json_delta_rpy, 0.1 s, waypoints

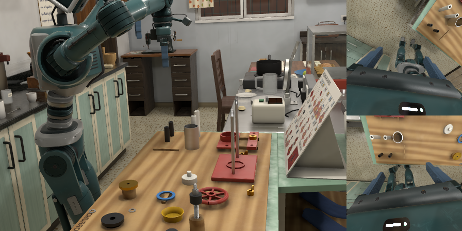R 389 -191 1225, 0 0 -100, -10 -99 0, 110. L 316 157 1294, 0 0 -100, 0 -100 0, 110. Base. Camera 243 -1668 1442, 11 96 -27, 99 -13 -6

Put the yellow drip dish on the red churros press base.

{"right": {"position": {"x": -5.6, "y": -46.7, "z": -24.0}, "rotation": {"roll": -0.2, "pitch": 0.1, "yaw": -0.7}}, "left": {"position": {"x": -0.1, "y": 0.2, "z": 0.0}}, "base": {"forward": -0.1, "left": 0.3, "turn_left": 0.0}}
